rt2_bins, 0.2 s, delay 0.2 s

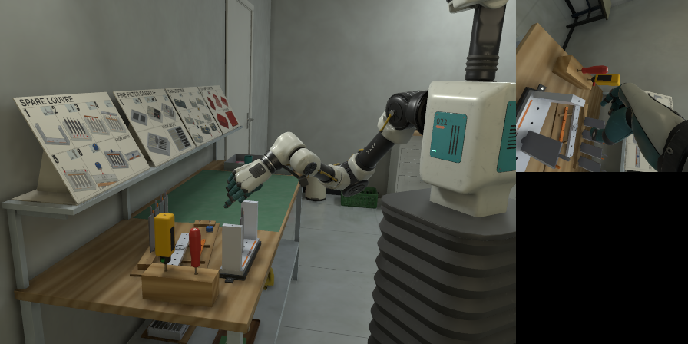R 437 -389 226, 33 -55 -77, 86 50 0, 32, tips 15 14 124, 15 80 125, 7 43 74, -10 40 66, -21 39 59. Base. Camera 847 629 580, -42 -88 -23, -91 42 2

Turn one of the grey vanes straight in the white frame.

0 127 127 128 128 128 128 168 128 128 128 128 128 128 128 128 128 128 128 128 128 128 128 106 104 138
